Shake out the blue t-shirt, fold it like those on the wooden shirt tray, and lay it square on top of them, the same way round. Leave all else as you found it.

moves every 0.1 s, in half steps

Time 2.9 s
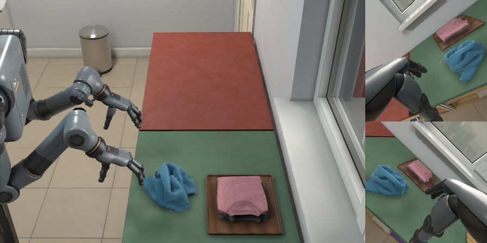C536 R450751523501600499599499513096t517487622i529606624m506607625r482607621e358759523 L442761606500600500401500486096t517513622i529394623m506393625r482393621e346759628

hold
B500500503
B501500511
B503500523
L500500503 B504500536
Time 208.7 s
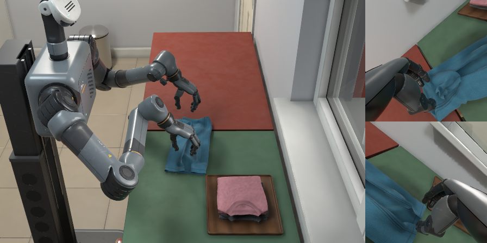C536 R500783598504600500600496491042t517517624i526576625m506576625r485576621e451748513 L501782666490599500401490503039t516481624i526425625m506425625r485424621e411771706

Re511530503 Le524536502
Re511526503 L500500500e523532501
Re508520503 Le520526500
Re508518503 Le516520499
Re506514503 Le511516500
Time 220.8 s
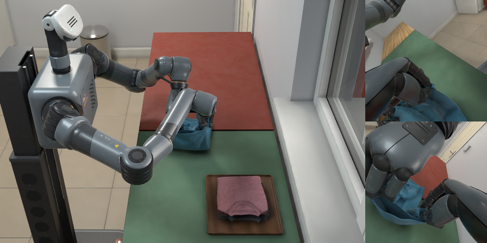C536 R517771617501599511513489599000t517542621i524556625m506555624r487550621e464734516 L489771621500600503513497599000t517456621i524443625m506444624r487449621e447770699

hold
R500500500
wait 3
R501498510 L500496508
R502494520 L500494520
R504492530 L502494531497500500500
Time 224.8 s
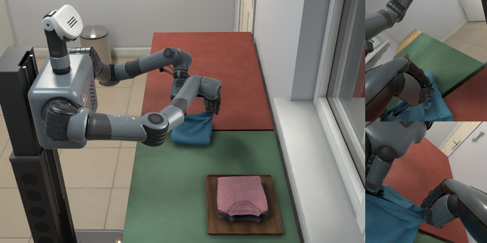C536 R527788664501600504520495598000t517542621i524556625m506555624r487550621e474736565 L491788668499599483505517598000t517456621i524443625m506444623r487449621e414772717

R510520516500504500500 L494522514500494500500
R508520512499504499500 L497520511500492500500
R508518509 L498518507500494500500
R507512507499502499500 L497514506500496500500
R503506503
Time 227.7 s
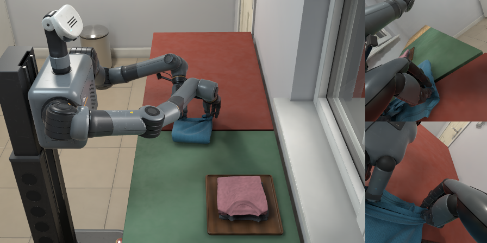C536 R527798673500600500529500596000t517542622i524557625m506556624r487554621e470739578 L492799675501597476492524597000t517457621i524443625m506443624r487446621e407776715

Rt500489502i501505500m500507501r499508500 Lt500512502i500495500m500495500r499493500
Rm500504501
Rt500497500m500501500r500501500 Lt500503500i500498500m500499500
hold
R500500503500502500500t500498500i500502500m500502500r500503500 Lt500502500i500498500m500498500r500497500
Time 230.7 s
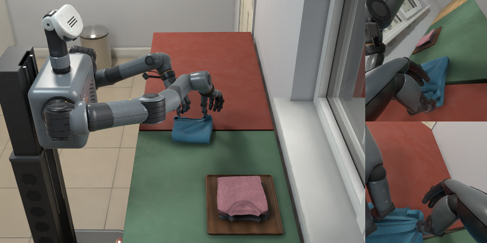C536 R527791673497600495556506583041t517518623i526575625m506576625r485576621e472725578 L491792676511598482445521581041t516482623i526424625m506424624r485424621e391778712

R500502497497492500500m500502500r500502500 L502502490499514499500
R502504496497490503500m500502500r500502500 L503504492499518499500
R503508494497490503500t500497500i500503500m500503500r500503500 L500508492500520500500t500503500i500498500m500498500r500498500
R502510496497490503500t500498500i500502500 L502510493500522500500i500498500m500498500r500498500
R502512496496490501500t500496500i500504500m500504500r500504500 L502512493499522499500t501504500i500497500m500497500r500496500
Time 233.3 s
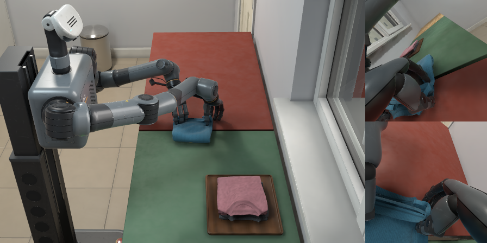C536 R528803673494599489542513590041t517517624i526575625m506575625r485574621e466734589 L491804675507597476472525593030t517473623i526429625m506424625r485428621e397778713

Rt500501500i500498500m500499500r500497500 Lt500504501i500499500r500499500
Rt501507499i500496499m500498499r501494500 Lm500502500r500498500
Rt500502500i500499500m500499500r500499500
Rt500503500i500498500r500498500 Li500499500
Rt500505500i500496500m500498500r500497500 Lt500504500
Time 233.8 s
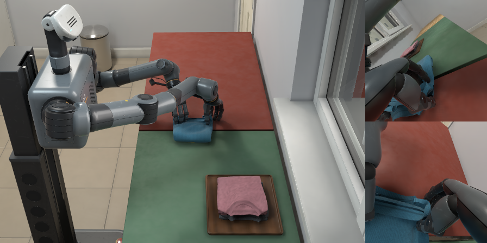C536 R528803673494599489542513590036t517520624i526572625m506573625r485571621e465734590 L491804675507597475472526593033t517477624i526427625m506426625r485427621e397778713

Rt500506499i500495499m500497499r500495500 L500500500t499504500
Rt500505499 Lt499504500
R500500500t500503500i500498500m500498500r500497500 Lt499504500
Rt500501500r500498500
Rt500500501r500498500
Rm500499500r500498500 Lt500502500
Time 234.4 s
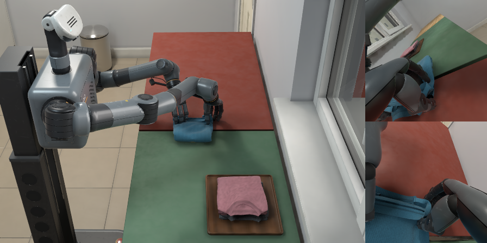C536 R528803673494599489542513590029t517523624i525567624m506570624r486564621e465734590 L491803675507597475472526593037t516480623i526427625m506427625r485427621e397778713

Rm500499500 Lt500498500i500502500m500503500r500503500
R500502500i500501500r500501500 L500504500499500499500t500497500i500501500m500501500r501506500
R500504500r500503500 L500506500496500498500t501491498i500504499m500502499
R503506500t500501499r500505500 L500506500496500498500t501483496i499509498m500504498r500504500
Rt500504499i500498500m500498500r500502500 L501506499496500498500t502482496i499510498m500505499
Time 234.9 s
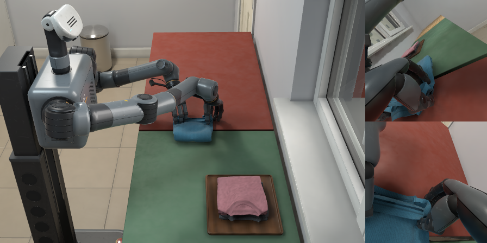C536 R528804673494599489542513590029t517523624i525568624m506569624r486567621e465734591 L491804675508596473473528592020t517469621i525434623m506430623r486433621e397779712

R500504500t500506499i500499500m500499500r500497500 L503504500496500498500t502481495i499511498m500507499r500502500
R500504500t501512498i500495499m500498500 L501504501496500498500t502484495i499510498m500507499r500503500
Rt502520495i499491498m500497499 L500504500496500498500t501488496i499509498m500507499r500504500
Rt503527491i499486496m500494498 L500504500496500498500t501490497i499509498m500507499r500505500
R503506500t502523492i499488496m500494498r500499500 Lt501490496m500507499r500505500
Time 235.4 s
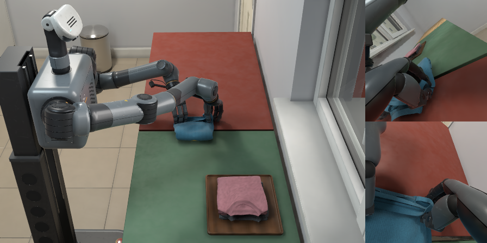C536 R528804673494599489542513590005t518540620i525560623m506564623r486563621e464734591 L491805675510595470473532591002t518457619i525440623m506437623r486437621e396779711

Rt502516494i499491497m500494499r500498500 L501504501497500500500t501488496i499511497m500507499r500505500
R501504499t502514495i499491497r500497500 L500504500494500500500t501487495m500507498r500504500
Rt502515494i499490497m500496499r500497500 Li499512496r500504500
R501506499497500500500t502515494i499489497m500495499r500497500 L500506500497500500500t502486494i499513495m500507498r500504500
Rt502516493i499488496r500497500 L500506500496500498500
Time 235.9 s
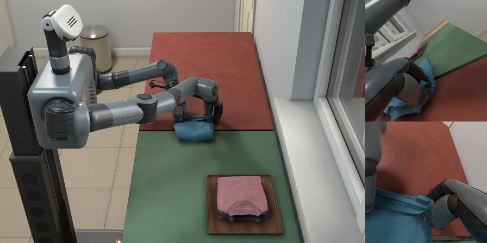C536 R528804673494599488542513590003t518541620i525560624m506561623r486559621e464734591 L491805674511593466473536590001t518457620i525440624m506439624r486442622e396780710

R501506499m500494498 Lt502485494m500507498
Rt502517493i499487496r500498500 L500504500497500500500i499514495
Lm500507497r500502499
Lt502484493i499515495m500508497r500503499
Ri499486495m500494498r500499500
Rt502518493
R503506497 Li499515494m500508497
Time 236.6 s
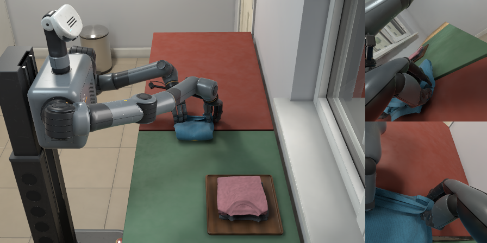C536 R528804673494599488542513590002t518541621i525560624m506561624r487557621e464734592 L491805674512593464473538589000t518457620i525441624m506440624r487444621e395781710

R502500496m500493498r500499500 L501498499501502501500
R503494494503500500500i499485495 L500492497503502503500
R504486493504500499500t502518492r500499500 L502484496507502504500t502483493r500502500
R502478490506498497500t502519492m500493497r500499500 L500476494508502503500m500508497
R499472490507498496500i499485494m500492497r500499500e526476458 L499470493510502502500
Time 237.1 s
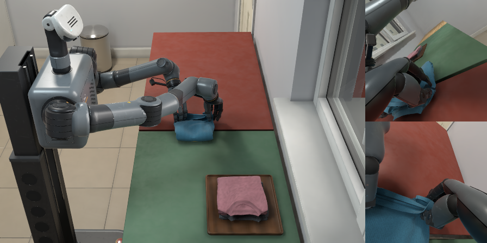C536 R528800672496600491541510590002t518541621i525560625m506560624r487555621e468732585 L491801674509595469474533591000t518457621i525440624m506441624r487445622e397779711

R497470491507498496500t502520491r500499500e523474464 L499470493510502502500i499516494r500502499
R499470493506498497500i499484494r500499500e515480466 L499472493508502503500t502482492
R500474494506498500500e512488478 L500474494508502503500
R502478496506498500500 L500478494507502502500m500508497
R500482494504498499500 L499482496504502502500
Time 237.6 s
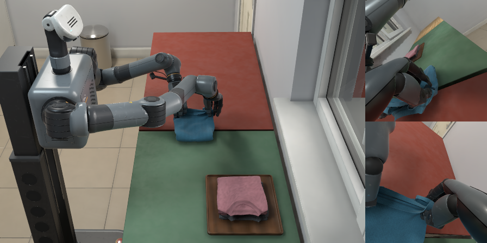C536 R528793670498600496540504592002t518541622i525560625m506560624r487554621e472727576 L491794672506597476475525594000t518457621i525441625m506441625r487446621e400777715

Li499517494
Lr500502500
L500500500m500509496
Lt502480491
R500500500 Li499517493
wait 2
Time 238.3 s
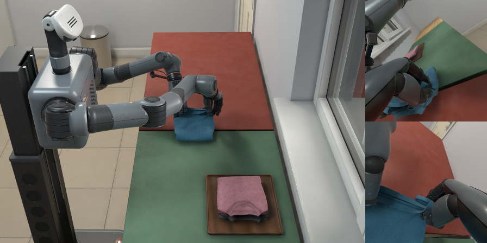C536 R528792670498600497540504592002t518541622i525560625m506560624r487554621e473727575 L491793672506597476476525594000t518458621i525441625m506442625r487447621e401776715

hold
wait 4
R500490497501498499500 L499492496503500500500
R499482493 L499482493506502500500
R500476489503498500500 L499474490507502502500
R499472487503498500500 L499472490507502502500
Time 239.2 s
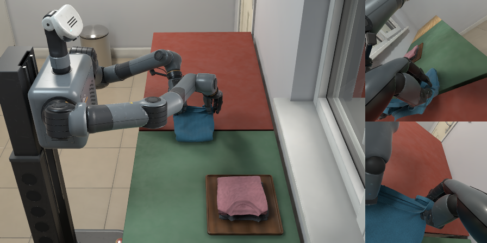C536 R528788668499600498539502592002t518541621i525560625m506560624r487554621e474725572 L491789671505598480476521595000t518458621i525441625m506442625r487447621e402775716

R499470487503498500500 L499470487508504503500
R497468486504496499500 L497468486508504503500r500502500
R499466482504496499500 L498466483508504503500
R499464479504496499500 L499462479510504502500
R499462476504496499500e505478468 L498462477511504503500e520490509
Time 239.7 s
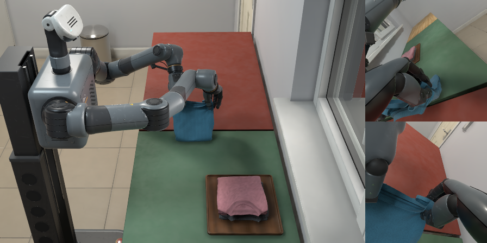C536 R527779664501600502535498593002t518542621i525560625m506560624r487554621e476722564 L490780666503599488480512597000t518458621i524442625m506442625r487448621e409771719

R499462473503494500500 L498462474511504503500e535482508
R499462470503494500500 L498462472510506502500
R501462469503496500500 L499460470507506502500
R499460465500496500500t502520491 L499460465504504502500
R500460459500494500500 L498460460504504502500
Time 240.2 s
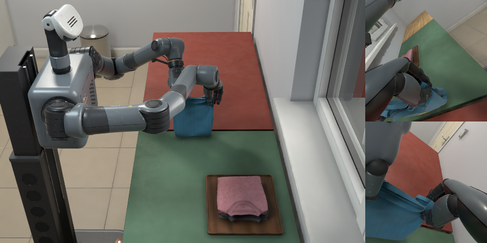C536 R527769656502600504531496595002t518542621i525560625m506560624r487554621e476717554 L490770658501600496484504599000t518458621i524442625m506442625r487448621e419766721

R500460456 L497460456504506502500
R501462452501494501500r500499500 L498462452506506500500
R503464451501494501500e494484456 L501466452504504499500
R504468446500496500500e493486455 L503468451503504500500
R508470448500496497500e491488456 L507470449
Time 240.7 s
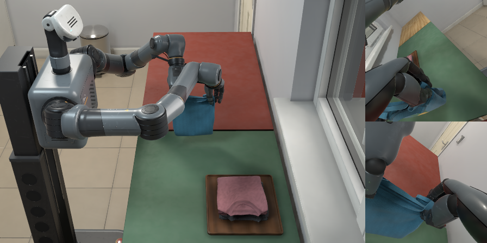C536 R527759642502600505527494596002t518542621i525560625m506560624r487553621e475713542 L490760645500600500488500599000t518458621i524442625m506442625r487448621e433761719

R513472447e492486463 L511472448501502499500
R517474445499500499500e491490464 L514474445
R520474442497500497500e491490467 L518474444
R523476443499498496500 L520476442500500497500
R525478443499498496500 L523478443499502496500
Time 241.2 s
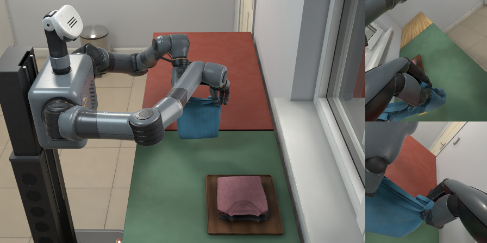C536 R532752628505600505525494597002t518542621i525560625m506559624r487553621e472710532 L495753631502600501489499599000t518458622i524442625m506442625r487448621e448757712

R528484443 L524482441
R527486444497500497500 L527486441
R527490447 L527490444500500497500
R527494447499500496500 L525494445
R525500448499498496500 L524498447
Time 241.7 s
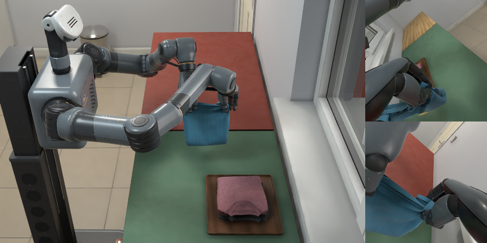C536 R539750613509600503525495597002t518542621i525560625m506559624r487553621e470711525 L502750615503600501490499600000t518458622i524442625m506442625r487448621e460752701

R527500450e493502484 L525500448497502497500
R527500453500498497500e492496486 L525500451
R526500455499500496500e493498487 L527500453
R526500458499500496500 L527500453500500497500
R528498460499498496500 L526500455
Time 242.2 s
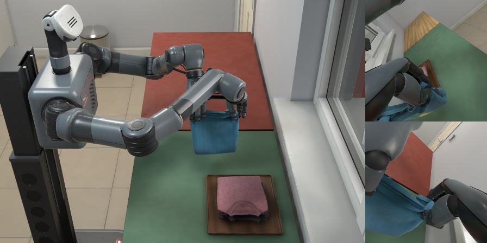C536 R546749600512599503524494597002t518542621i525560625m506559624r487553621e468711521 L509750602504600501491499600000t518458622i524442625m506442625r487448621e467749691

R528502460 L526502458
R528500462 L526500461499502499500
R525498465500500497500 L525500462499502496500
R523500467499498496500 L523500464
R523500469 L522500468
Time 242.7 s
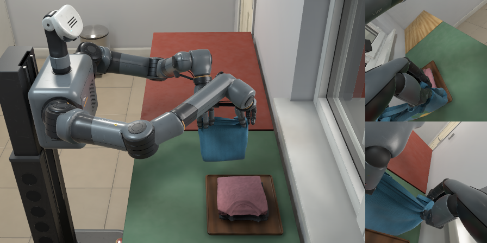C536 R553750590514599502522494597002t518542621i525560625m506559624r487553621e468713521 L516750592506600501492499600000t518458622i524442625m506442625r487448621e472746682

R522500474499500499500 L521500469
R520500475500500497500 L520500472
R517500478 L519500476
R515500481499500499500 L515500481
R513498485 L512500483
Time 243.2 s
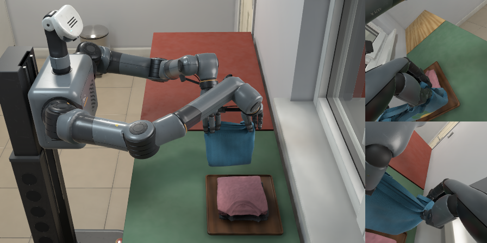C536 R558750584515599502522495597002t518542621i525560625m506559625r487553621e469714522 L521750585506600501492500600000t518458622i524442625m506442625r487448621e474743675

R509498492499500499500 L507500490499500499500
hold
hold
hold
hold
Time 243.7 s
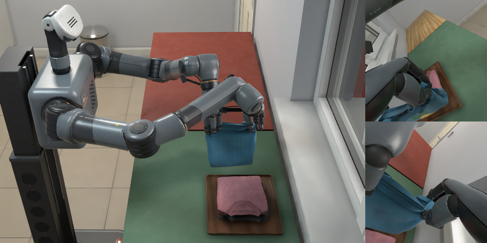C536 R558750583516599502522495597002t518542621i525560625m506559624r487553621e469714522 L521750584507600500492500600000t518458622i524442625m506442625r487448621e475743674

hold
R503502494501500499500 L503502497503502500500
R506506492504500499500 L504504493506502500500
R509510489509498497500 L507506487506502500500
R510512485509498497500 L512510486507500502500
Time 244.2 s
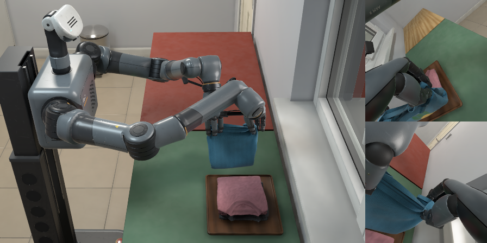C536 R560751582517598506521490597001t518542621i525560625m506559624r487553621e469716522 L523752583506600504493497600000t518458622i524442625m506442625r487448621e475741672

R513516482509500497500t502520491 L512510483510500502500
R513516482510500496500e499510493 L513510482510502502500
R513516482510500496500 L513510482510502502500
R513516482510500496500i499483494m500492497 L513510482508502500500
R512516483511498497500 L512510483508502500500
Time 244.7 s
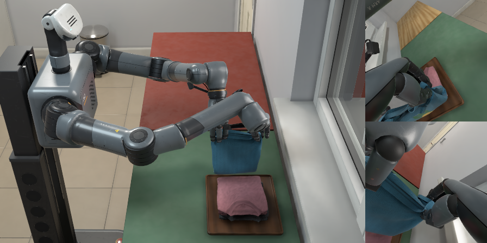C536 R563755577520597515520481596001t518542621i525561625m506558624r487553621e468719520 L526755578505599513494488599000t518458622i524442625m506442625r487448621e477736664

R512514486510498499500t502520491 L512508486508502500500
R509512489507500499500 L509506489507502502500
R506508492506500497500t502521491i499482493r500499500 L506504492506502500500
L503500494
R501500499m500493497
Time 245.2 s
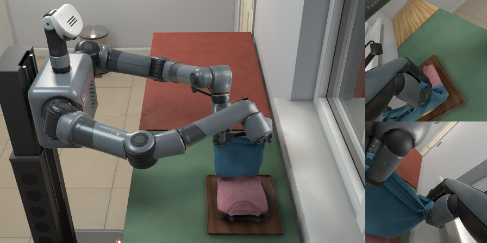C536 R565757575522595520519475595000t518542622i525561625m506558624r487553621e468722520 L528756576505598518496483598000t517458622i524442625m506442625r487448621e478733658

hold
L499500501
Rt502521490
hold
hold
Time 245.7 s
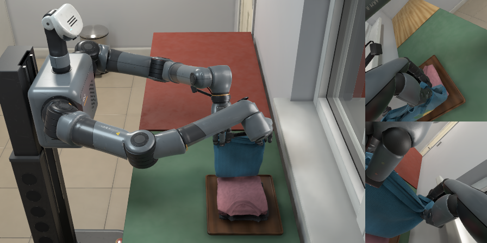C536 R565758575522596520519476595000t518542622i525561625m506557624r487552621e468722521 L528756576505598517496483598000t517458622i524442625m506442625r487448621e477733658

hold
R501500507 L500500506
R503502511 L503502511
R504504516 L504502513
R504504516 L503504514500502500500
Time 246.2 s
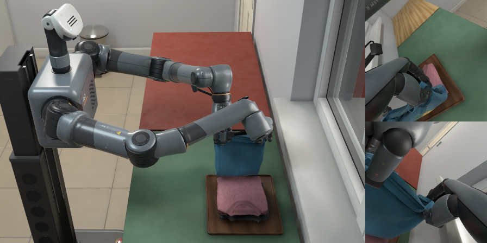C536 R566758577522596520519476595000t518542622i525561625m506557624r487552621e469722522 L529756578505598517496483598000t517458622i524442625m506442625r487448621e477734659

R503506511 L503506511
R503508506 L501508507
R501514499 L500512500
R500518494 L499518496
R500518492 L499518490500502500500
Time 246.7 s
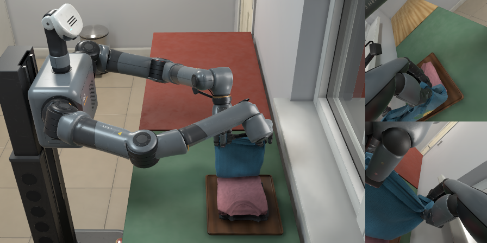C536 R566762577522596520519476595000t518542622i525561625m506557624r487552621e469724523 L529760579505598517497483598000t517458622i524442625m506442625r487448621e477735660

R499516487 L497514486
R499512476 L499510476497500500500
R499508465 L498508466496500498500
R500506459 L498508460497500497500
R498508458 L498508458497500497500
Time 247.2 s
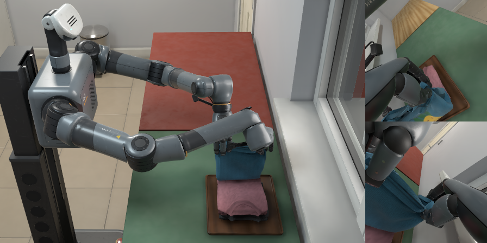C536 R566764569522596520519476595000t518542622i525561625m506557624r487552621e468726521 L529763571506599515497485599000t518458622i524442625m506442625r487448621e477736655

R499510462e496496490 L498508460494500497500
R501510466 L497510465
R501510469499500499500 L498512469496500498500
R499512473 L499510470496500498500
R499512473 L498512472496500498500
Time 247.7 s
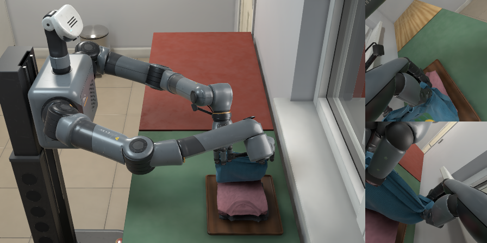C536 R566767560522595520519476595000t518542622i525561625m506557624r487552621e467726518 L529766561507599512497489599000t518458622i524442625m506442625r487448621e476736649

R501512475 L498512472
R501512477 L499512476497500497500
R500512483499500499500 L499510479
R500510486 L499510484497500500500
R500506489 L499506487497500500500
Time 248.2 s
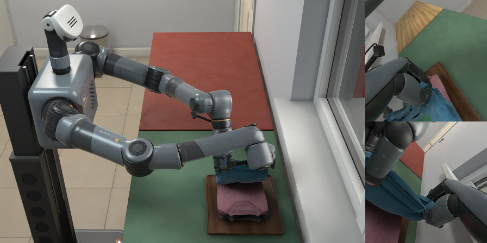C536 R566770555523595519519476595000t518542622i525561625m506557624r487552621e466727518 L529769556508599509497491600000t518458622i524442625m506442625r487448621e475737644

R499502493 L499504493
hold
R500500500
hold
L500498500
hold
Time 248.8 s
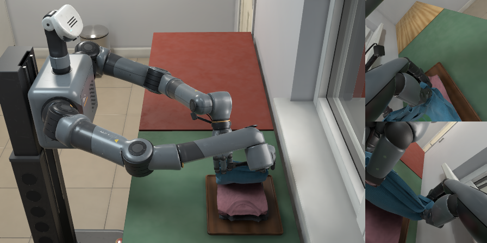C536 R566771554523595519519476595000t518542622i525561625m506557624r487552621e466728518 L529770555508599509497491600000t518458622i524442625m506442625r487448621e474737644

R500502494 L499502493499500499500
R500506489 L497508486496500498500
R499510482499502499500 L498512480496500498500
R498514477 L498516474496500498500
R499518473499502499500 L498520472493498498500
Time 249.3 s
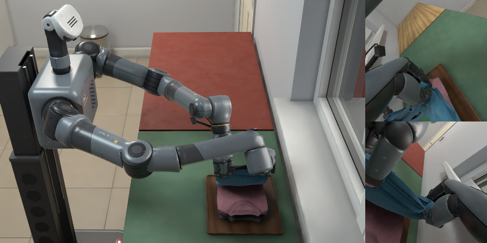C536 R566773551524595518520477595000t518542622i525561625m506557624r487552621e466728517 L529772551509599506497494600000t518458622i524442625m506442625r487448621e473738641

R501520472499502499500 L498522472492498497500
R499522473499502499500 L499524473492498497500
R499524476 L499528473493498498500
R501526475 L498528472493498498500
R499528476497500500500 L499528473492498497500e496504493
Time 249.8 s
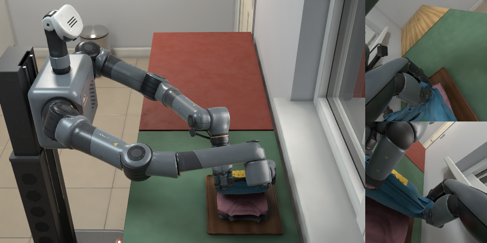C536 R566779543525595518521477595000t518542622i525561625m506557624r487552621e465731517 L529779543511599500495501600000t517458622i524442625m506442625r487448621e471741637

R500528480 L498528477492498497500e501498501
R500524483497500500500 L499524482493498498500e501494501
R502520487 L500520486e500494497
R502516490e505500511 L499516490496500498500e500498500
R500508494 L499508493
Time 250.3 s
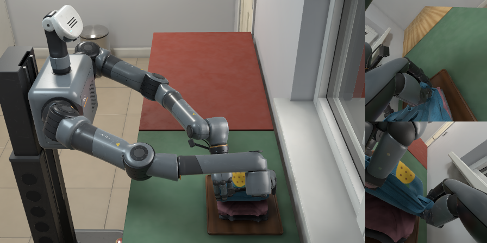C536 R566785539525596516521479595000t518542622i525561625m506557624r487552621e467732520 L529785538512599495494506600000t517458622i524442625m506442625r487448621e471740637

hold
R499500501
hold
R500502500 L500500500
R500504500 L500506500
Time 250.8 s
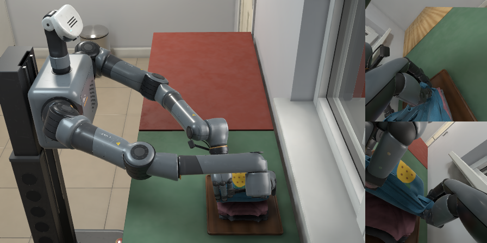C536 R566786539525596516521479595000t518542622i525561625m506557624r487552621e467732520 L529786538513599494494507600000t517458622i524442625m506442625r487448621e471740637

R500508500499500501500 L499510499
R501512499 L497514500
R501514499497500500500 L499516501e501498504
R500516500 L500518500e501494501
R500516500 L500518500e499498501
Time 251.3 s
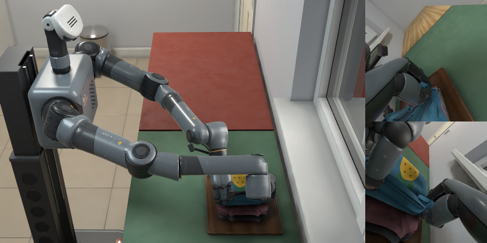C536 R566789538524596514521480596000t518542622i525561625m506557624r487552621e468733522 L529790538513599494494507600000t517458622i524442625m506442625r487448621e471740636

R500516500 L499516499e500498500
R500514500 L500514500e500498500
Le500498500
hold
hold
hold
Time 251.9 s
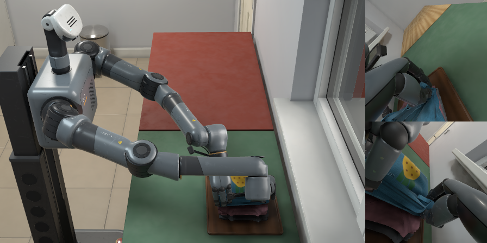C536 R566790538525596515521480596000t518543622i525561625m506558624r487552621e468733523 L529792538513599494494507600000t517458622i524442625m506442625r487448621e471739636

Rt501514494i499485495m500495498r500501500 Lt502486494i499512495m500506497r500499500
Rt500501499i499493498m500499499r500505500 Lt500499499i500504498m500501499r499494500
Rt499491502i500500499m500504500r499507500 Lt500509502i500497500m500497500r499490500
Rt499489502i500501499r499508500 Lt499510502i500496500m500496500r499493499
Rt499490502m500504500 Lt500511502i500495500r499494499
Rt500493501 Lt500509502i500498500m500498500r500498500
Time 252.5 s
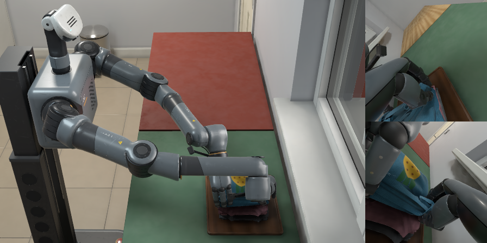C536 R566791538525596515521480596013t517532624i525562624m506561624r486561621e468733523 L529792538513599494494507600010t517465623i525439624m506438625r486439621e471739636

Rt500498500
R500506500497500500500t500499499i500502500m500504500r500503500 Lt500509501i500498500m500498500r500498500
R501506499496500501500i500503500 L501502501497500500500
Rt500499500i500504500m500505501r500503500 Lt500508500i500497500m500498500r500498500
R499506499496500501500t500497500i500505500r500503500 L501504499497498500500t500509500i500497500m500497500r500497500
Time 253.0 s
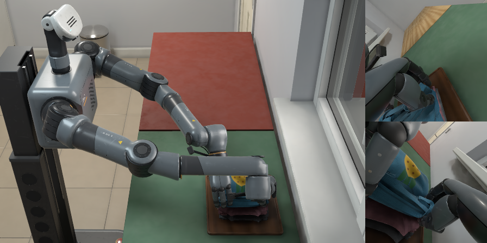C536 R566791538524596513521481596019t517529623i525564624m506565624r486564621e468733523 L528792537513599493494508600019t516472623i525436624m506436625r486436621e471740637

R499504496496500501500t500496500i501506500m500503500r500504500 L503502497494498500500t501509500i500497500m500497500r500496500
R499504493496500501500t500496500i501507501m500503500r500504500 L503502494t501510500i500496500m500496500r500495500
R500504494496500501500i501506501m500503500r500503500 L503502494497500500500t501509501i500496501m500496500
R499504493496500501500t500496500i501507501m500504500r500504500 L503502494497500500500t501509501i500495501m500495500r500496500
R497504491496500501500m500502500 L502502493496500498500t501509501i500496500m500496500r500496500e501496499
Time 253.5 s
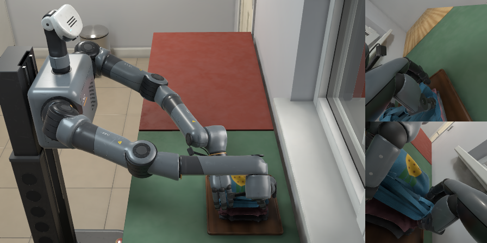C536 R566791536524597510521485596030t517525623i526571625m506570625r485569621e468733522 L528792536513599490494511599033t517480623i526430625m506430625r485430621e471740636

R497504491496500501500t500495500i501508500m500504500r500505500 L502504490494500500500t501509500i500496500m500496500r500495500e503490497
R499504490496500501500 L503504492m500497500e500492494
R499504493 L503504494497500500500i500498500e499498496
Lt501502501
Ri500499500 Li500502500m500501500r500502500
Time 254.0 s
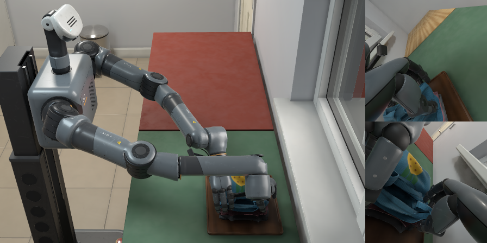C536 R565791534523597508522487597040t516520623i526579624m506574625r485574621e467733521 L529791534513598487494514599044t517487623i526426625m506426625r485425621e471738635

R500504500 Lt500493500i500505499m500502499r501508500
Ri500498500 Lt500489499i499506499m500503499
Rt501502500i500501500m500499500r500498500 Lt500489499i500505499
Rt501506499i500498500m500498499r500496500 Lm500502500r500503500
Rt501508499i500497500 Lt500497500m500502500r500502500
